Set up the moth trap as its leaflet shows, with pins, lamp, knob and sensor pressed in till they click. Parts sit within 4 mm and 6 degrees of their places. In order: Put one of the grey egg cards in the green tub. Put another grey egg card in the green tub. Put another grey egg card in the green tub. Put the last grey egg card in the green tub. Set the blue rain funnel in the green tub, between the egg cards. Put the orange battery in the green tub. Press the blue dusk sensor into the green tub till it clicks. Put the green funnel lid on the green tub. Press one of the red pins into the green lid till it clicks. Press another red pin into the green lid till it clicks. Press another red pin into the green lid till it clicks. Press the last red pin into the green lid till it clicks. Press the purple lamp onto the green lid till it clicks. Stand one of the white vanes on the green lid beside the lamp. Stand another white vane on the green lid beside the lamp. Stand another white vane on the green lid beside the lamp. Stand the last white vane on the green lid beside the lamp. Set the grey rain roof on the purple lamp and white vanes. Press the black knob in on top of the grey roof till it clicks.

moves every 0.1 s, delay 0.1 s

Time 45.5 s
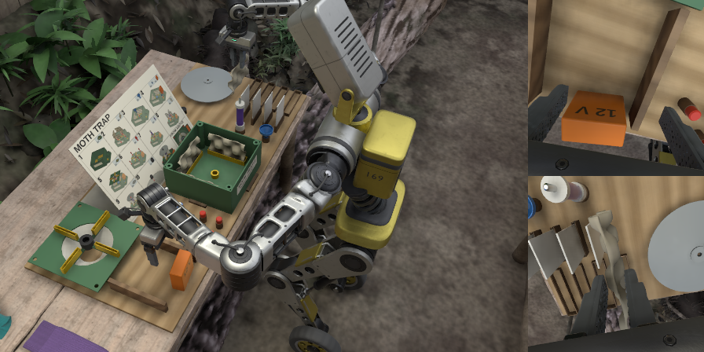C549 R484766592502600500408502539019e553718608 L442793430500600500533500594096e496732382

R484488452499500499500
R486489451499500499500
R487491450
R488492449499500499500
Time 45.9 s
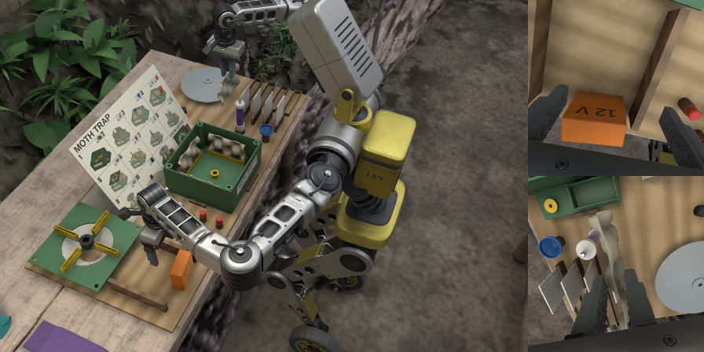C549 R477761571504600499408504539019e541715600 L442793430500600500533500594096e496732382

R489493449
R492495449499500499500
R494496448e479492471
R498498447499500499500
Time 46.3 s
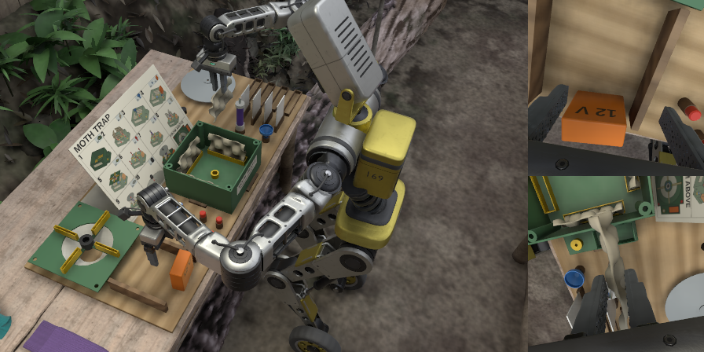C549 R473759548506600498408506539019e530712588 L442793430500600500533500594096e496732382

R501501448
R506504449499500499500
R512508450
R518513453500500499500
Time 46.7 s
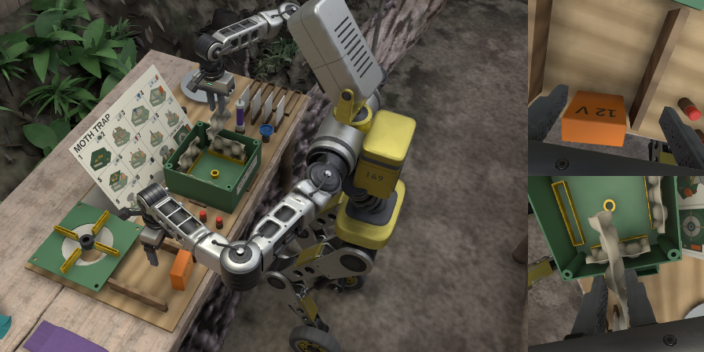C549 R475760526507600497408507539019e523711577 L442793430500600500533500594096e496732382

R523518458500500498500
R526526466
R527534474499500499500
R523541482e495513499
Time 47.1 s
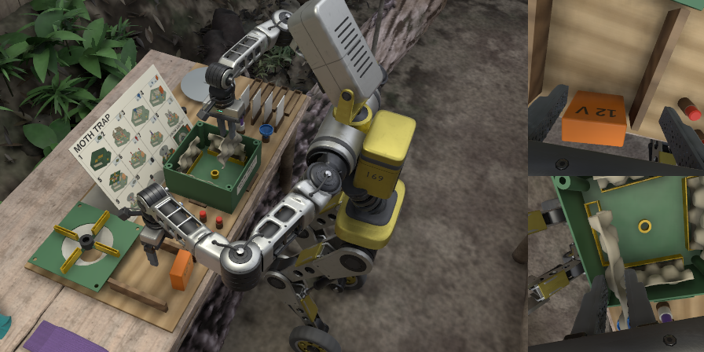C549 R485771510509600497408509539019e519714572 L442793430500600500533500594096e496732382

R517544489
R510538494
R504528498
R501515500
